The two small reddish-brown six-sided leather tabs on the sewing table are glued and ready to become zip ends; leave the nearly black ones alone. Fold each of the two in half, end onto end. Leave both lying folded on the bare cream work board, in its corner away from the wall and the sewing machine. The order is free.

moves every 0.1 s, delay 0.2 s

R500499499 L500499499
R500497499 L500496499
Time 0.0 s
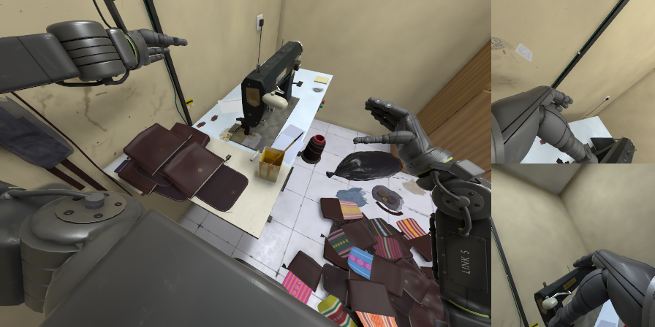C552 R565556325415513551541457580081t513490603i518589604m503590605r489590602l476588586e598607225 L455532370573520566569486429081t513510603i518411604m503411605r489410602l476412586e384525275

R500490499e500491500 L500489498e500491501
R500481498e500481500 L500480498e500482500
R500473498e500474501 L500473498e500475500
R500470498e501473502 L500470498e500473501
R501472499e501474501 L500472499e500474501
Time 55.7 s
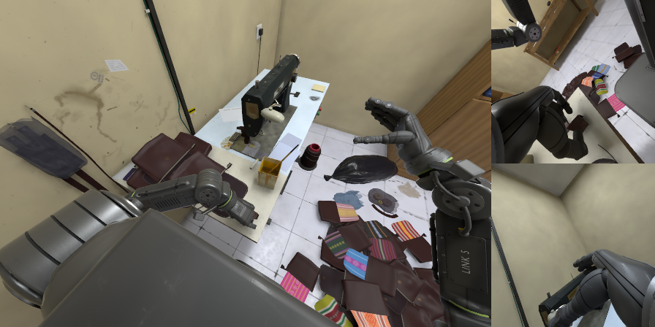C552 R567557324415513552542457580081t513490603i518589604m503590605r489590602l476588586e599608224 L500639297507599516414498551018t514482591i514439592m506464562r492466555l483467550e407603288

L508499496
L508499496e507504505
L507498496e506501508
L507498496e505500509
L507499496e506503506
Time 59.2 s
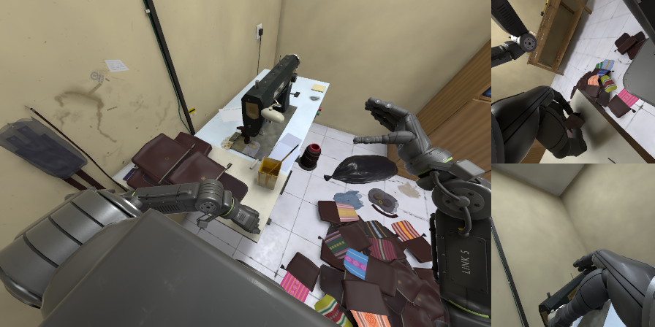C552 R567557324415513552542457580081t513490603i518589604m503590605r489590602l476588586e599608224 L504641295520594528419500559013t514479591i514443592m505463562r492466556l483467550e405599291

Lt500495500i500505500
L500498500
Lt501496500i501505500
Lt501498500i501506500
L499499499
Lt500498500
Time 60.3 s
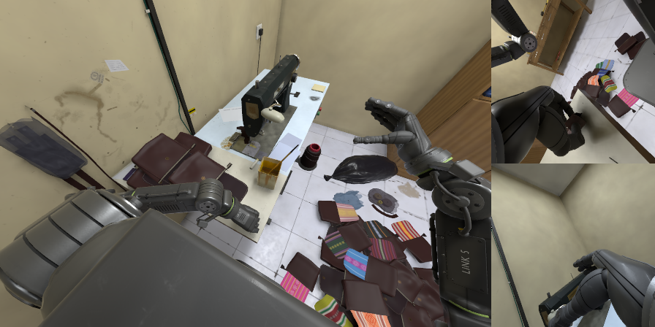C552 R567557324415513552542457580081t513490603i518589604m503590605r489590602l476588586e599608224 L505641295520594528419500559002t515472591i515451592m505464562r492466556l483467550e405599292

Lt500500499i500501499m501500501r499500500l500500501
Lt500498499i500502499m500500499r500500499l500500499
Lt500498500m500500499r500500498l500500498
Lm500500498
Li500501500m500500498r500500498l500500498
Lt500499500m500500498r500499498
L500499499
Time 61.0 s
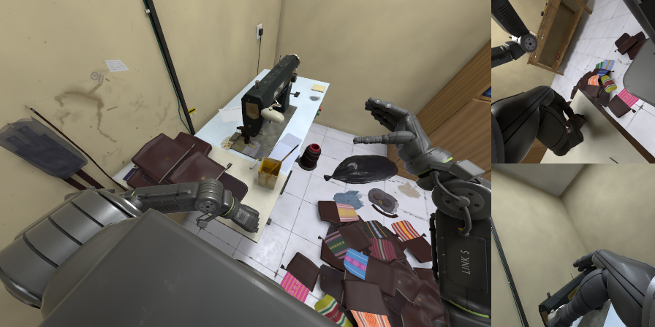C552 R567557324415513552542457580081t513490603i518589604m503590605r489590602l476588586e599608224 L504640295520594528419500559000t515469589i516455591m505464560r492466553l482467548e405599292

L500498499497499496500
L500496499494498491500m500500501r500500501l500500501
L500496498491497487500
L501496498490497484500t500500501i500500501m500500502r500501502
L502498498489496482500
L503499498489496482500l501500501
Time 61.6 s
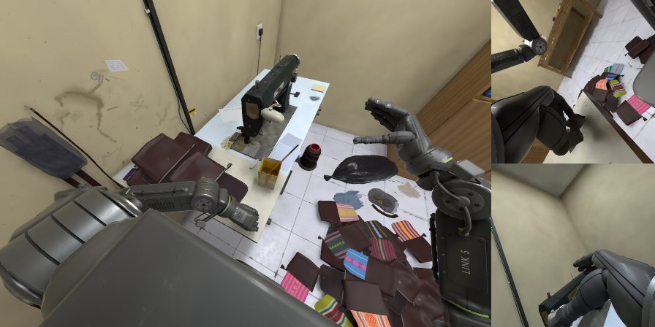C552 R567557324415513552542457580081t513490603i518589604m503590605r489590602l476588586e599608224 L505639295530593521418513556000t515468590i516455591m505464559r492465552l482467548e402596291

L503500498489496483500m500500501r500500501e493492497
L503501498490496484500
L502502500493497489500
L500503500
L499504500500499500500
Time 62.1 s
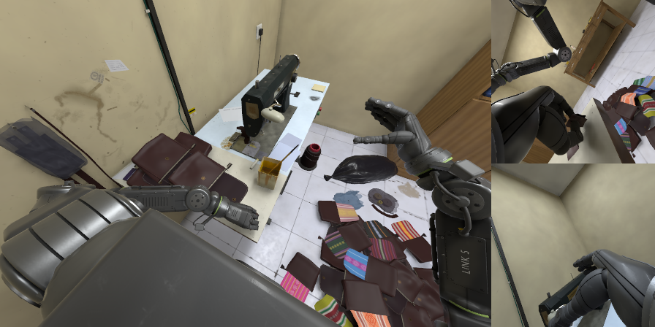C552 R567557324415513552542457580081t513490603i518589604m503590605r489590602l476588586e599608224 L507639293552585508423542547000t515469590i516454592m506464561r492466554l483467549e398591291

L498504500502499502500l500500501
L497504501503500504500
L496503501503500505500m500500501
L496503501503500507500
L497502501504500507500
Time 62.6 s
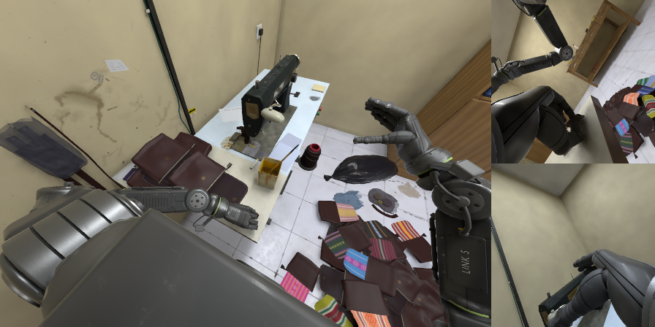C552 R567557324415513552542457580081t513490603i518589604m503590605r489590602l476588586e599608224 L506641294551585509422542547000t515469591i516454592m506464561r492466554l482467549e397591290

Le501498505
hold
hold
hold
L501499498
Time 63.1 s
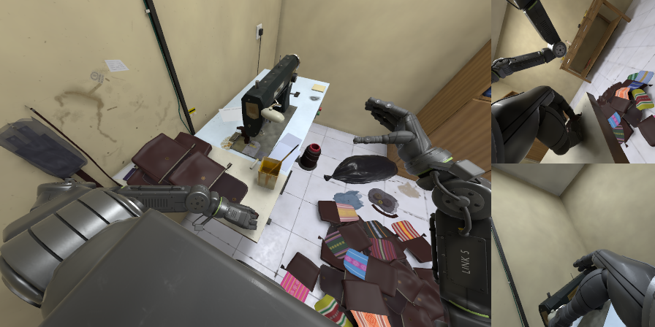C552 R567557324415513552542457580081t513490603i518589604m503590605r489590602l476588586e599608224 L505642295545588513419534548000t515469591i516454592m506464561r492466554l482467550e397590292

L503498497t500501500i500498500r500500501
L504498497t499504500i499495500
L504498497t500506500i499492500m500499501
hold
hold
L500499499
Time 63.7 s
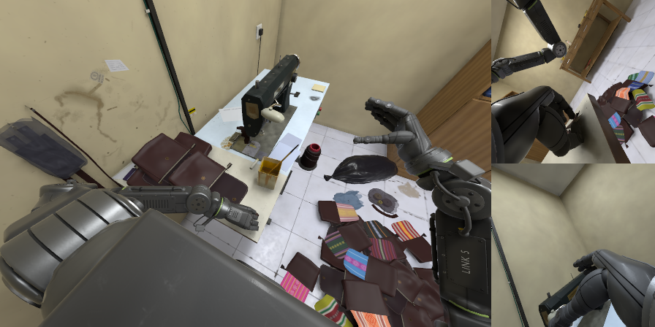C552 R567557324415513552542457580081t513490603i518589604m503590605r489590602l476588586e599608224 L506641294545588513419534548002t514472591i515450592m506464562r492466555l482467550e398591291

hold
hold
L498498500t499506501i499495500
L495497502t499508501i499493500
L492496504
L490495506500500501500t500503499
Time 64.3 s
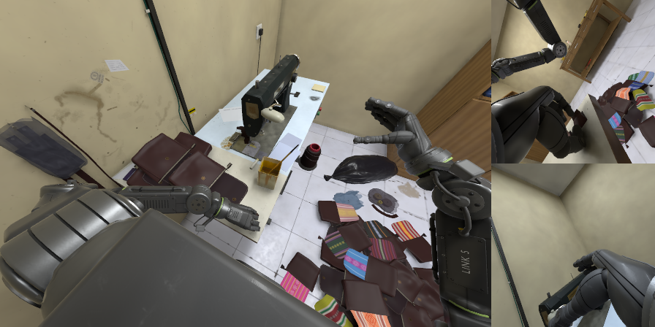C552 R567557324415513552542457580081t513490603i518589604m503590605r489590602l476588586e599608224 L506641294545588513419534548011t515477591i514444592m506463562r492466555l482467550e398591291

L489495505501501507500t500501499
L490495504502501513500
L492495504503501518500
L492495504503501520500
L492495504503500520500
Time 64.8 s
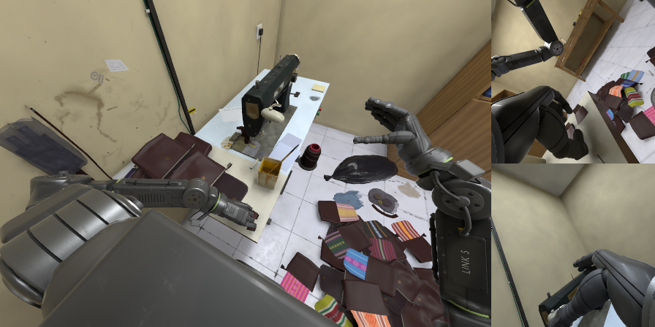C552 R567557324415513552542457580081t513490603i518589604m503590605r489590602l476588586e599608224 L502639296537592513417526549018t514482590i514439592m506463562r492466555l482467550e396586294

L492496504503500520500
L493496503503500518500
L494496503503501516500
L496497502502501510500
hold
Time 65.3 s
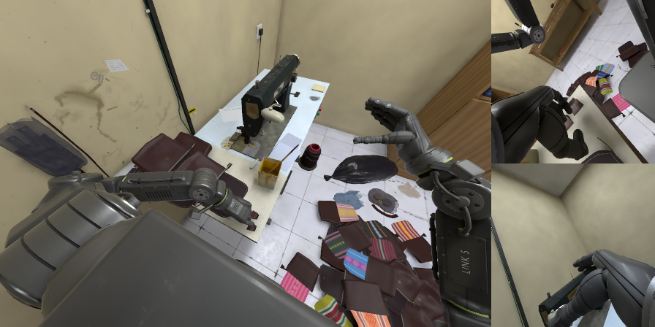C552 R567557324415513552542457580081t513490603i518589604m503590605r489590602l476588586e599608224 L498638299509598518414499550018t514482590i514439592m506463562r492466555l482467550e401590297

hold
hold
L509505493
L517510489
L516513490
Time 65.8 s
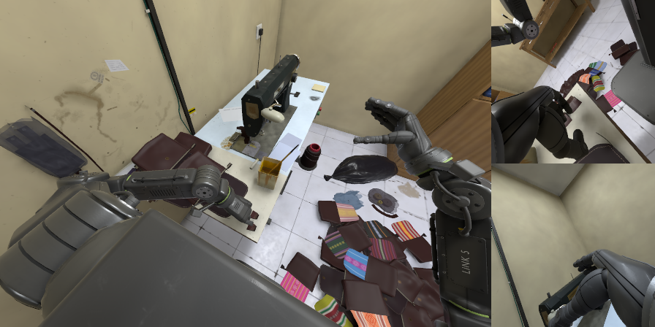C552 R567557323415513552542457580081t513490603i518589604m503590605r489590602l476588586e599608224 L497637299503598519414492551018t514482590i514439592m506463562r492466555l482467550e403592299

L509512494
L502511497
L500509499
hold
L499503499499500500500
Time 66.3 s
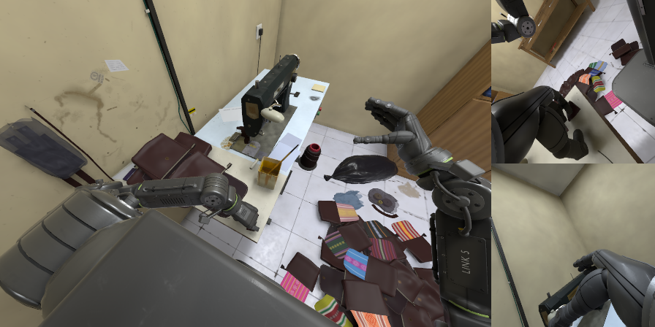C552 R567557323415513552542457580081t513490603i518589604m503590605r489590602l476588586e599608224 L501643296503598519414493551018t514482590i514439592m506463562r492466555l482467550e408599297

L499499499
L499494499
L499489499
L499485499
L499488499
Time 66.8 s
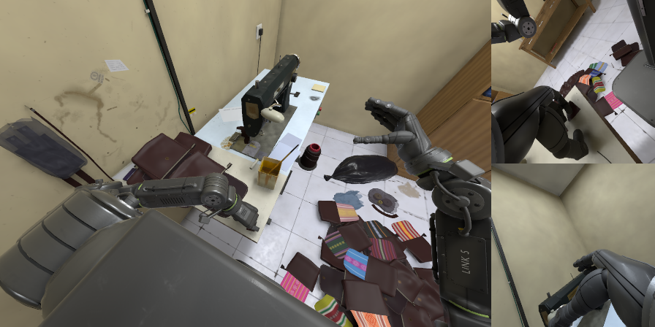C552 R567557324415513552542457580081t513490603i518589604m503590605r489590602l476588586e599608224 L501642296503598518414493551018t514482590i514439592m506463562r492466555l482467550e408599297

hold
hold
hold
L499489503500500499500t500503500i500498499
L497478508500500498500t498508500i499492499
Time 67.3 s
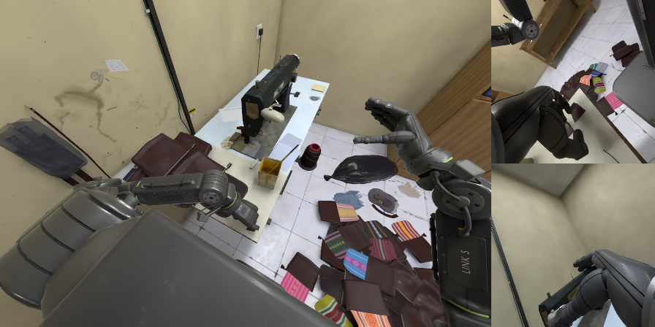C552 R567557323415513552542457580081t513490603i518589604m503590605r489590602l476588586e599608224 L501638296503598518414493551018t514482590i514439592m506463562r492466555l482467550e408598298

L492470520498500495500t499512505i499487505
L487467531495500492500t499515510i499483512e477461511
L484467538494499489500t500515513i500482513e475455507
L484469538494499489500t501516508i501485506e478456505
L487474533495499491500t502511503i501493501
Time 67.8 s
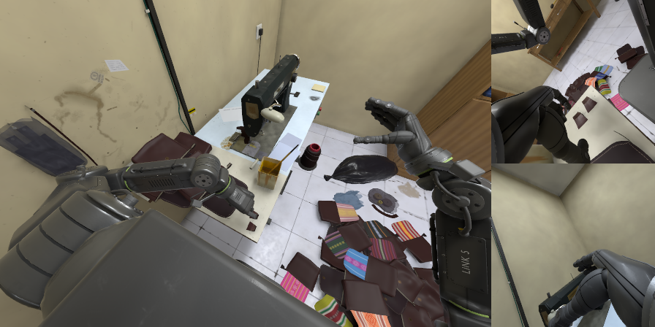C552 R567557324415513552542457580081t513490603i518589604m503590605r489590602l476588586e599608224 L498628304509599514414501551041t513496598i512422601m506463562r492466555l482467550e404590302

L490480525497500493500t500506500i500498499
L494488515498500495500t499503499
hold
hold
hold
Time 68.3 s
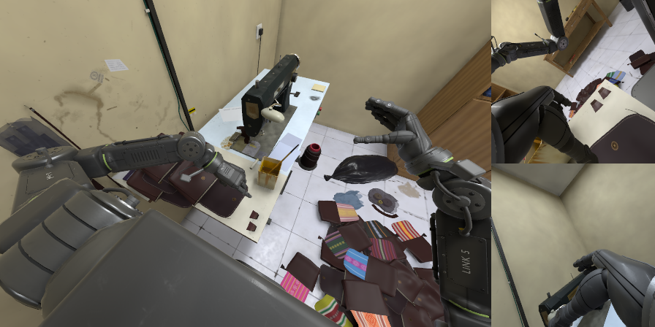C552 R567557323415513552542457580081t513490603i518589604m503590605r489590602l476588586e599608224 L494619315521597508415514550059t513510603i513414605m506463562r492466555l482467550e397575303

hold
hold
hold
L500499499
hold
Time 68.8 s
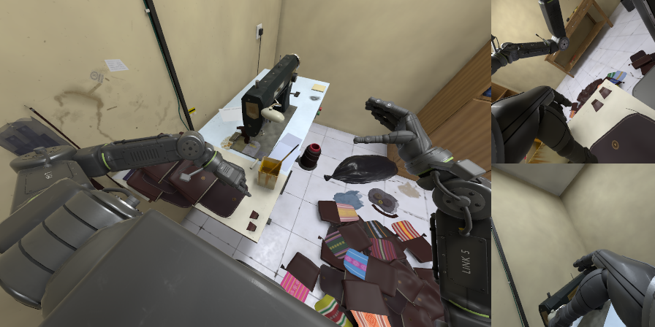C552 R567557323415513552542457580081t513490603i518589604m503590605r489590602l476588586e599608224 L494619316521597508415514550059t513511603i513414605m506463562r492466555l482467550e396574303

hold
hold
hold
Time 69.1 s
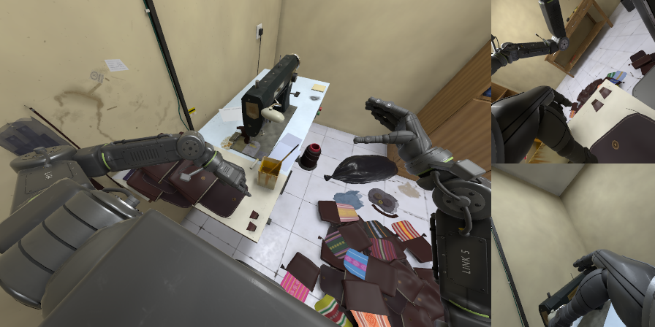C552 R567557323415513552542457580081t513490603i518589604m503590605r489590602l476588586e599608224 L494619316521597508415514550059t513511603i513414605m506463562r492466555l482467550e397574303

hold
hold
hold
hold
hold
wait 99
done
